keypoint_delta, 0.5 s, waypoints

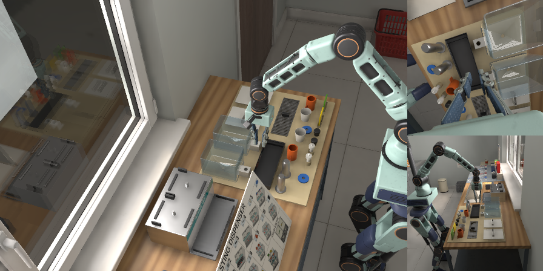R 101 1438 1218, 1 100 0, -92 1 38, 22. Base. Camera 1583, -6 75 66, 100 8 0

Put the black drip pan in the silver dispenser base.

R496604492499501501498500499
